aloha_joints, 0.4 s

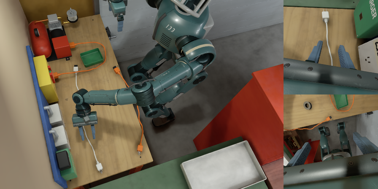R joints 140 19 -99 90 -43 98 -108, 351 -34 1179, 0 0 -100, 0 -100 0, 110. L joints 96 20 -129 60 -103 85 120, 602 332 831, 9 68 -73, 97 -21 -8, 41. Torso joints 325. Base. Camera 612 732 2099, -24 -38 -90, -93 35 10
[1.668, 0.345, -2.243, 1.050, -1.803, 1.483, 2.092, 0.38, 2.447, 0.324, -1.720, 1.572, -0.743, 1.717, -1.893, 1.00, 0.325, 0.000, 0.000, 0.000]

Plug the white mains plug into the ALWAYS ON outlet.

[1.659, 0.414, -2.386, 0.904, -1.706, 1.414, 2.151, 0.38, 2.446, 0.325, -1.720, 1.575, -0.744, 1.714, -1.893, 1.00, 0.326, 0.000, 0.000, 0.000]
